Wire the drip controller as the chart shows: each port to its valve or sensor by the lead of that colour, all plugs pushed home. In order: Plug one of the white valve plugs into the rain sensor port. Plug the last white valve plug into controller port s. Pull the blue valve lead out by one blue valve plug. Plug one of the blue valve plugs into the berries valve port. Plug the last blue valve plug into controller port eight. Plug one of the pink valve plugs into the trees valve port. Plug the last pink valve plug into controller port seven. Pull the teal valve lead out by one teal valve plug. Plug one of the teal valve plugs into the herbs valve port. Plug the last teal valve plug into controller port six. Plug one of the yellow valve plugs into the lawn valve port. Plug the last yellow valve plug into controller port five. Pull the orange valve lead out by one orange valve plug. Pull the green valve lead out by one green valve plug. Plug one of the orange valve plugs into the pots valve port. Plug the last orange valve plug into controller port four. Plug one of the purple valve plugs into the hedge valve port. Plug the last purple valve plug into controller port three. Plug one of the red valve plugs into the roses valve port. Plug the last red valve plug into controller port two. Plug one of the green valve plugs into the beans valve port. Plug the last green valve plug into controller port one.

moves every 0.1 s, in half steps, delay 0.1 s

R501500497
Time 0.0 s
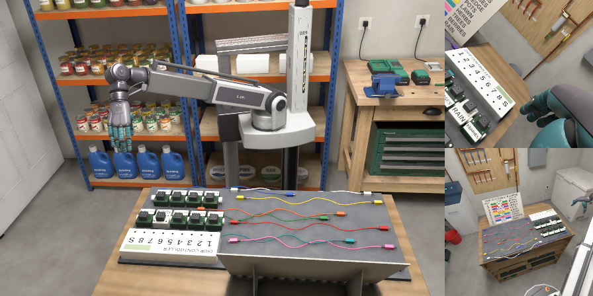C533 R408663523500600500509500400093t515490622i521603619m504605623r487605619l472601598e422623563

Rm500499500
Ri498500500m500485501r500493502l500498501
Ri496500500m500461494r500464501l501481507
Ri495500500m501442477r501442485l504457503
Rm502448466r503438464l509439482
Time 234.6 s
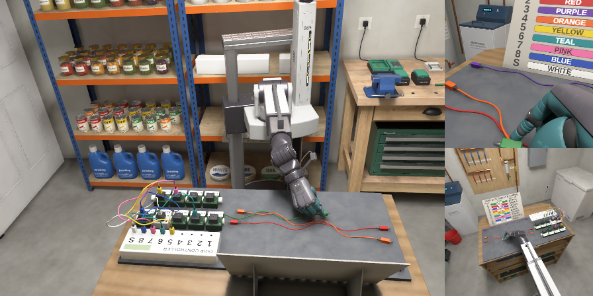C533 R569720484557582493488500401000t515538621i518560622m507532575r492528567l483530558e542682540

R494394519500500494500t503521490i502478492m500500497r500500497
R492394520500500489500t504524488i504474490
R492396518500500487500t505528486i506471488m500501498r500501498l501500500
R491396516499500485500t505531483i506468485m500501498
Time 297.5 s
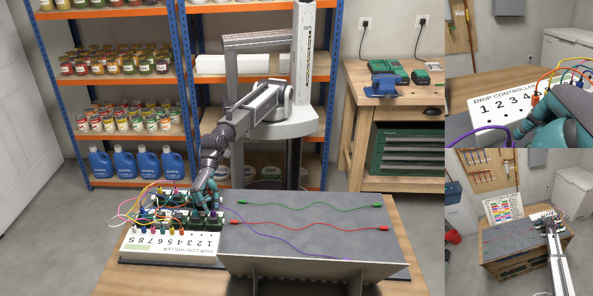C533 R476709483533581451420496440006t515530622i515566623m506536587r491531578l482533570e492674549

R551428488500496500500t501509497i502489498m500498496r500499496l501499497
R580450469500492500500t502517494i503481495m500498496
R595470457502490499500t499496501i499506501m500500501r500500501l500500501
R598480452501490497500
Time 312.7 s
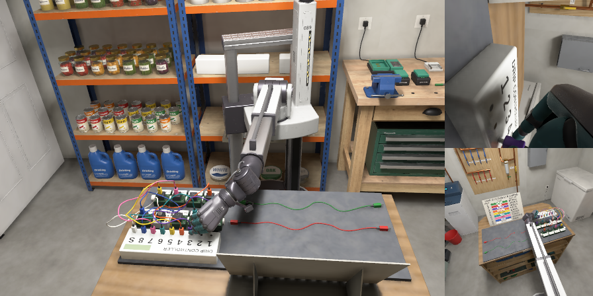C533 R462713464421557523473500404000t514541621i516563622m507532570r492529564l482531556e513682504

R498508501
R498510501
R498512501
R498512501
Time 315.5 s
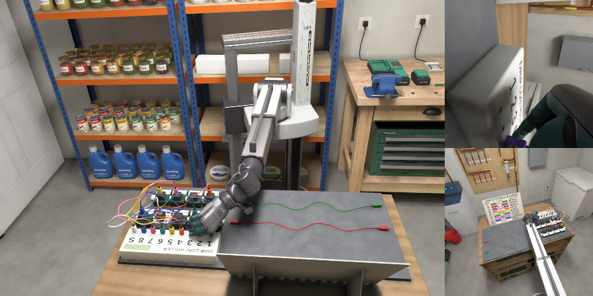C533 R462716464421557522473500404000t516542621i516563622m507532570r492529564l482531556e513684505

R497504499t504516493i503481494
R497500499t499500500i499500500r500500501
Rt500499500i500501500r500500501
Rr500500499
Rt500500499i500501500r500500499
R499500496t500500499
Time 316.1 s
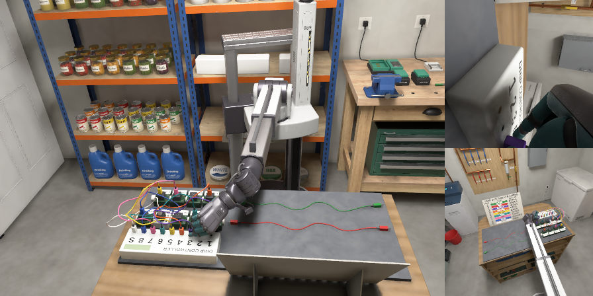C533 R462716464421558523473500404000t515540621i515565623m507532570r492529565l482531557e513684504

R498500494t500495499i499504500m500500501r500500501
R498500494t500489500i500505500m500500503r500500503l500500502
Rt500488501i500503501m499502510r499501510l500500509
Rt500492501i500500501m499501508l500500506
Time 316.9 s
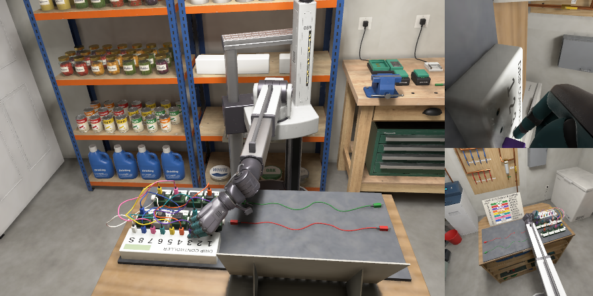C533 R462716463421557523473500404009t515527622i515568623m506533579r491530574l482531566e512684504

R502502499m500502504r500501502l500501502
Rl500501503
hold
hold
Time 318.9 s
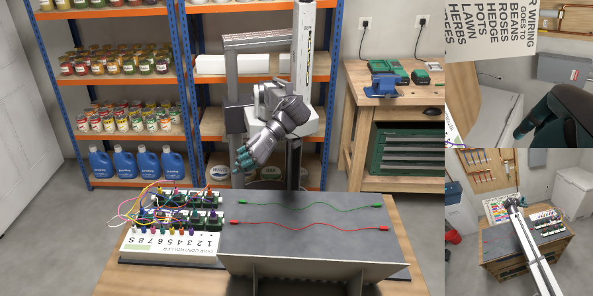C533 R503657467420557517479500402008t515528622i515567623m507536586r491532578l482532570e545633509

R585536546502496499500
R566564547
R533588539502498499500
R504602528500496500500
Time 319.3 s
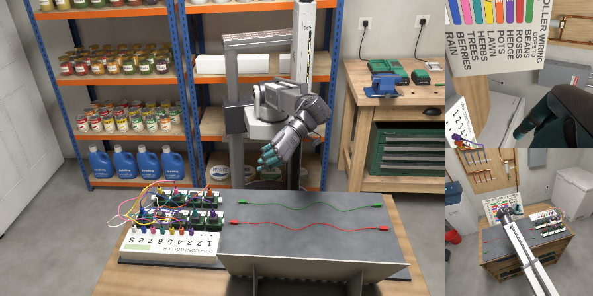C533 R519666477419557515481500402008t515528622i515567623m507536586r491532578l482532570e560639520

R480608520
R465608515499496498500
R457606509
R451604507502496499500
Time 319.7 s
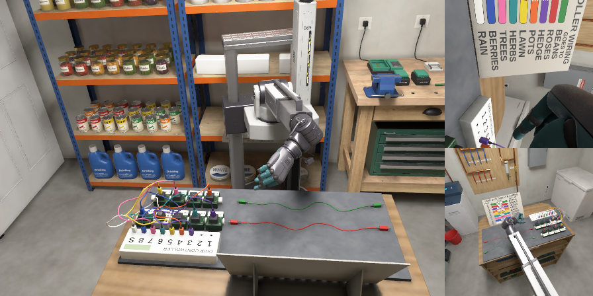C533 R516685481419557513484500401008t515528622i515567623m507536586r491532578l482532570e557659527

R451602505502496499500
R450598508499496498500
R453594506499496498500
R457584505500496500500
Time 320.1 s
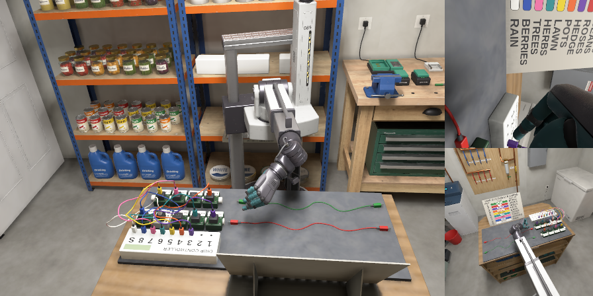C533 R504709483419557511487500401008t515528622i515567623m507536586r491532578l482532570e548677530

R469564503
R480540503499498498500
R490518502
R496506499500498500500
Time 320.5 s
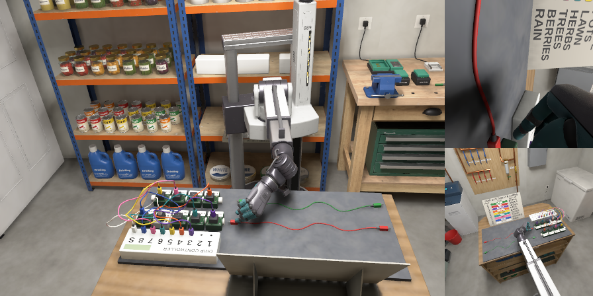C533 R499721483418557510488500401008t515528622i515567623m507536586r491532578l482532570e542688531

hold
hold
R496506499
R494514500500502500500
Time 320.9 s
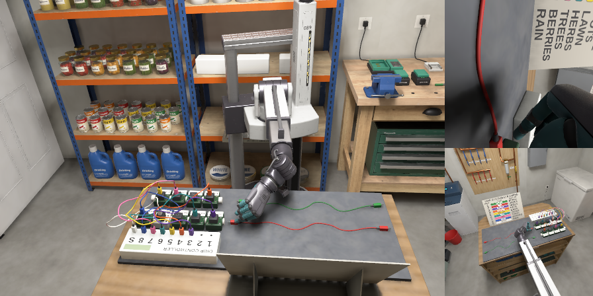C533 R498721483418557509489500401008t515528622i515567623m507536586r491532578l482532570e541689532

R492520501
R494520500500504500500
R496518499
R499514498
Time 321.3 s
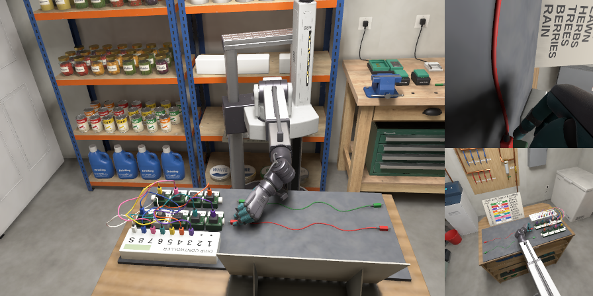C533 R497725483418557511487500401008t515528622i515567623m507536586r491532578l482532570e541692531

hold
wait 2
Rt499503500i500496499
Rt500505500i501494499
Ri501497499
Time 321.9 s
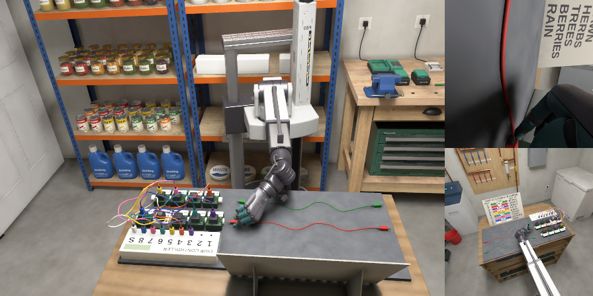C533 R497727483418557511487500401007t515528622i515566623m507536586r491532578l482532570e541693531

Rt500504500i500501500
Rt500504500i499503501
Rt500504500i499503501
Rt500504500i499507501
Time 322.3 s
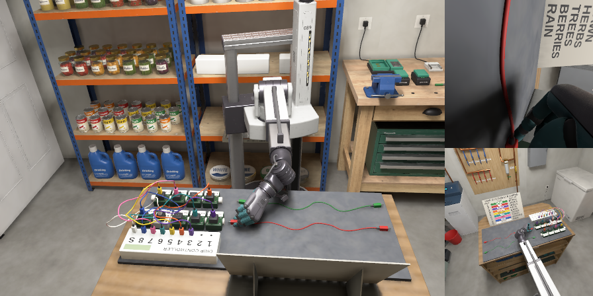C533 R497727483418557511487500401001t515534622i516564622m507536587r491532578l482532570e541693531

Rt500504500
Rt500504500
Rt500504500
Rt499504500
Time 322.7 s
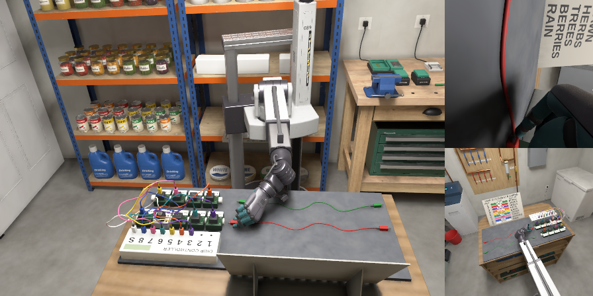C533 R497727483418557511487500401000t515538622i515570623m507536587r491532578l482532570e541693531

Rt499504500
Rt499505500
Rt500503498i501493499
Rt500505497i501491499m500498496r500499496l501499498
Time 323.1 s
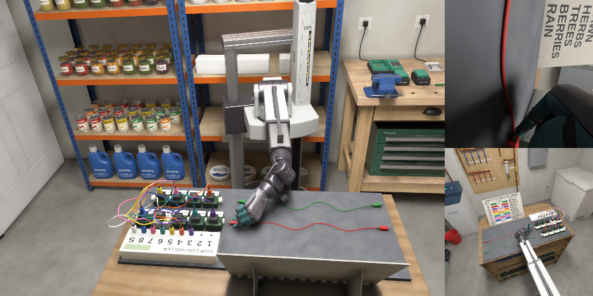C533 R497727483418557511487500401000t515539623i515571623m506537587r491532578l482532570e541693531

Rt500504499i501495500m500499500r500500499l500500501
Rt500500499i500502500
Rt501514494i501489498m500499499r500500499l501500500
Rt503527486i504474492m500498496r500499496l501499497
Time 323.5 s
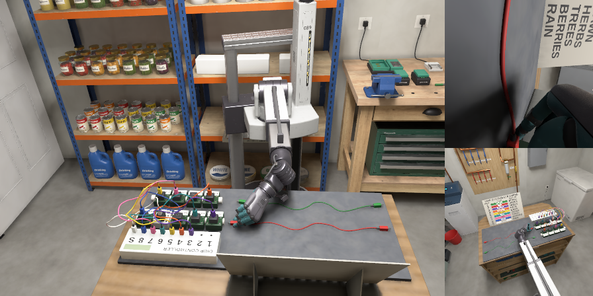C533 R497727483418557511487500401000t515539623i516566623m506536587r491531577l482532570e541693531

Rt505534479i506465485l502499496
Ri506467486m500498496r500499496l502499496
Rt505535479i506466485m500498496r500499496l502500496
Rm500498496r500499496l501499496
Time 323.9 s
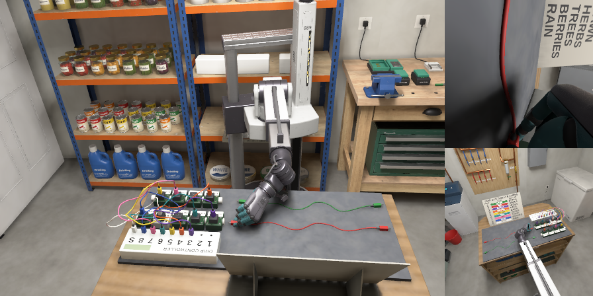C533 R497727483418557511487500401000t516542621i516563622m506536585r492530574l483531565e541693531

Rm500498496r500499496l501499496
Rm500498496r500499496l501500496
R499494498m501498496r500499496
R499484498
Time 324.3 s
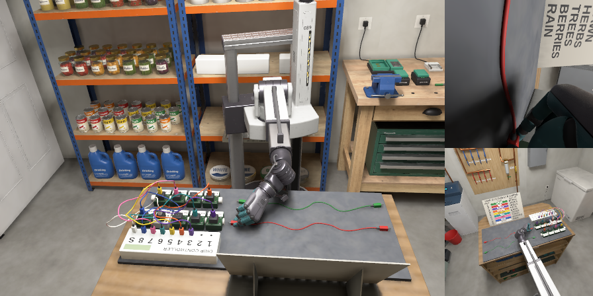C533 R497726483418557511487500401000t516542621i516563622m506535583r492529570l484530560e541693531

R497468499498502494500m501499496r500499496l500500498
R498450501493506488500
R496436499489510481500
R494432500485512476500t504534479m500499496r500500497l500501499
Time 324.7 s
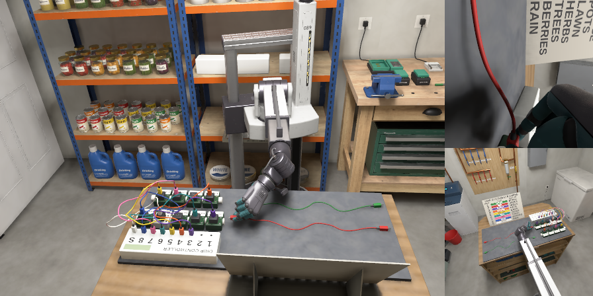C533 R497719483422562511484498401000t516542621i516563622m507535581r492528566l483530557e540687531

R490432502484512472500
R486434503483514470500m500499496
R476436504482514468500m500499496r500501498
R468440505480514469500
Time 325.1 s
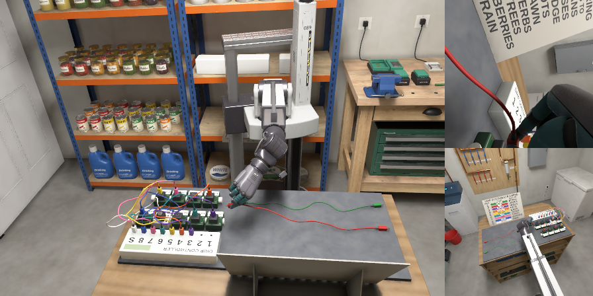C533 R495705484438578509473491404000t516542621i516563622m507535578r492528565l483531556e534671531

R458446509481514471500m500499496
R452452509481514471500m500499496
R445460511483514470500
R439472513482514468500m500499496
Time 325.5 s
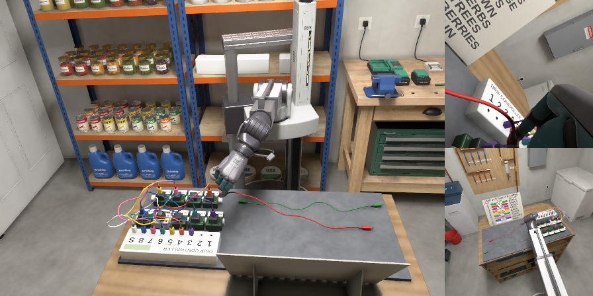C533 R487694486458591503461485409000t515542621i516563622m507534574r492529564l483531556e523658534

R435482513480514469500
R431488514481514471500
R431494516483514470500
R431498516483514470500
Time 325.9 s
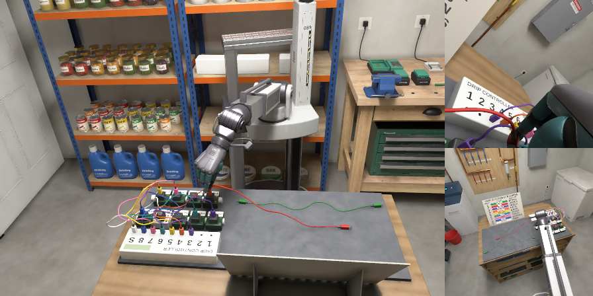C533 R474691488480598494448484416000t515542621i516563622m507533571r492529564l483531556e506653539

R433504515481514471500
R433508515481514471500
R433514515481514471500
R435520515480514469500
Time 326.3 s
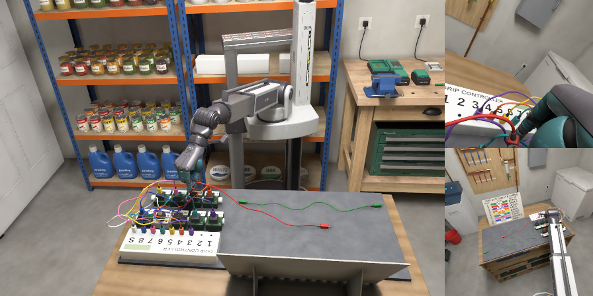C533 R460692491501598482437486424000t515542621i516563622m507533571r492529564l483531556e488653545

R442530515482514468500
R452542513483514470500
R465550508481514471500
R481556505481514471500
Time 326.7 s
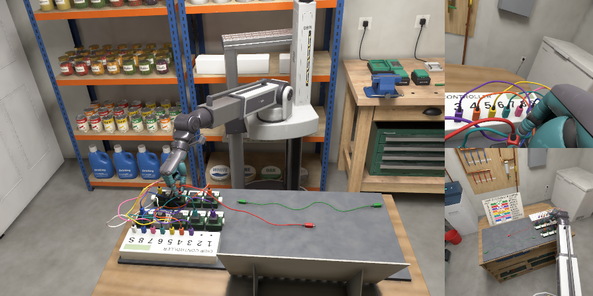C533 R450699494520593468427492432000t515542621i516563622m507533571r492529564l483531556e473659550

R492548503484512472500
R497534503487510477500
R499520496493508486500
R497508486495504493500
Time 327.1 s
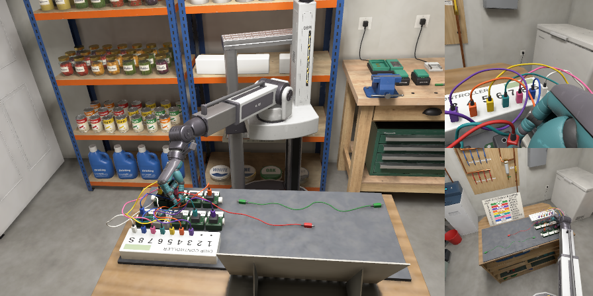C533 R448708494534583456421500439000t515542621i516563622m507533571r492529564l483531556e467670555

R496504478
R494502472
R494500472
R495500474
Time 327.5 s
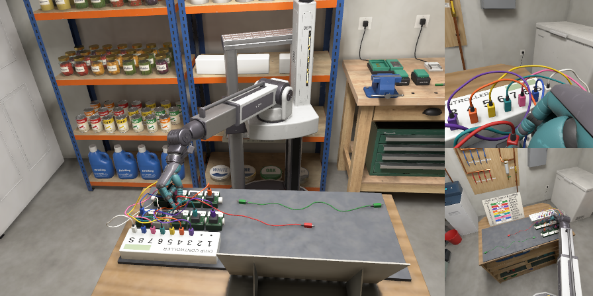C533 R447708489535582455420500440000t515542621i516563622m507533571r492529564l483531556e465672552

R498500482
R498500490
hold
hold
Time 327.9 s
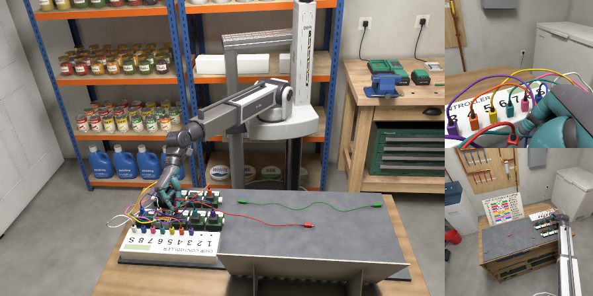C533 R446708486534582455420500440000t515542621i516563622m507533571r492529564l483531556e464672548

hold
R504502499
R504502501497500499500
R504502501
R503500501497500499500
R502502499
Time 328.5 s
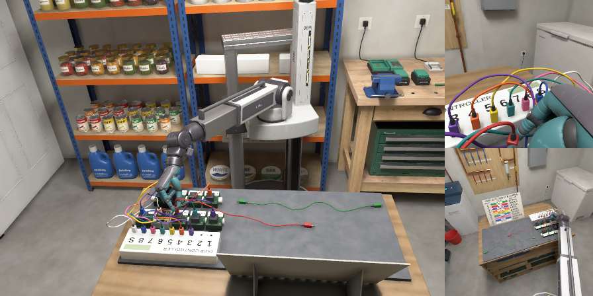C533 R447709487535581454420500440000t515542621i516563622m507533571r492529564l483531556e465672549

R502506499
R501508497
R501508497
R501508497
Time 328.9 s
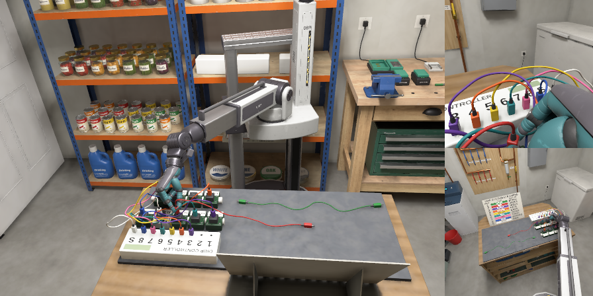C533 R447710487535581453420500440000t515542621i516563622m507533571r492529564l483531556e465673549

R502508499
R501508497
R501510497
hold
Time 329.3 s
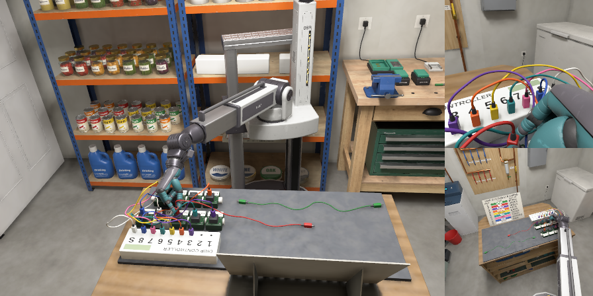C533 R447711487535581453420500440000t515542621i516563622m507533571r492529564l483531556e465674549

hold
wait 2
R501510497
R501512497
R503514497
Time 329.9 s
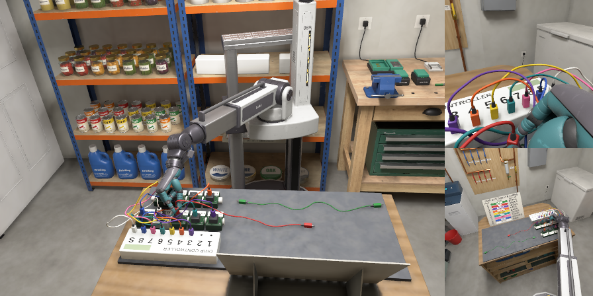C533 R447711487535581453420499440000t515542621i516563622m507533571r492529564l483531556e465675550

R502514495
R502516495
R503518497
R503518497
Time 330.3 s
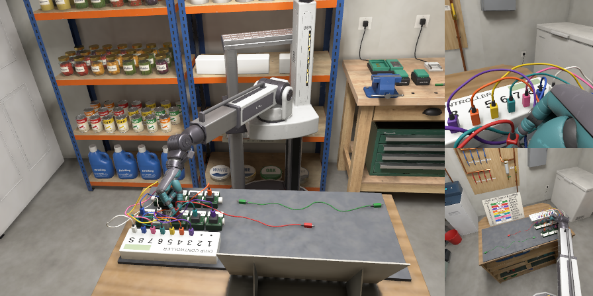C533 R447712487535581453420499440000t516542621i516563622m507533571r492529564l483531556e465675549

R502520495
R502520495
R503516497
hold
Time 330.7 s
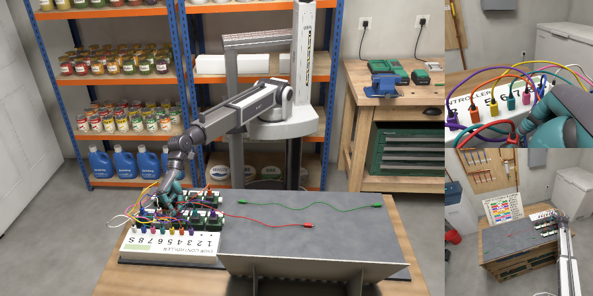C533 R447713487535581453420499440000t516543621i516564622m507533571r492529564l483531556e465677549

hold
R502512495
R502508495
hold
hold
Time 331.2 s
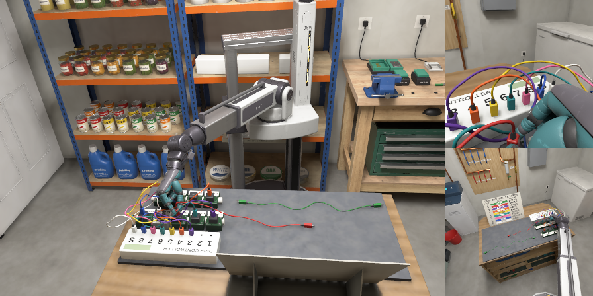C533 R447713487535581453420499440000t516543621i516564622m507533571r492529564l483531556e465676549

R501504497t505533480m500499499l500500501
R501500497t503523487i504473491m500500502r499500502l500500502
Rt501503497i501490498m500500508r499500503l500500508
Rt499488500i499501500m500502510r499501509l500501509
Rt500486501i499503500l500501512
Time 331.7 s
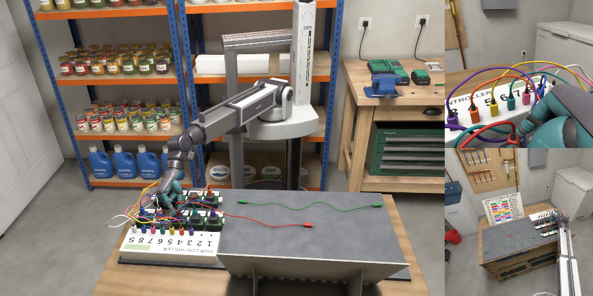C533 R447712487535581453420500440000t515542621i516564623m507533573r492529566l483531558e465676549

R499502498t500485501m500501504l500501508
R499502496t500493501m500501503r500501503l500501505
R496500495t500498500m500501503r500501503
Rt500501500m500501503r500501503l500501502
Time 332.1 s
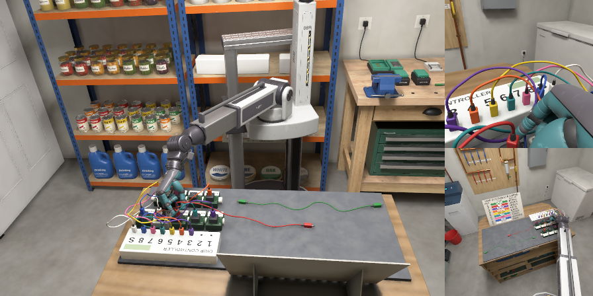C533 R447713487535581453420500440008t515527622i515566622m507535581r491530575l482532568e465676549

Rm500501503l500501502
Rt500501500m500501503
hold
R500498500t500501500i500503500m499500502
R497484503t500501500i500499500
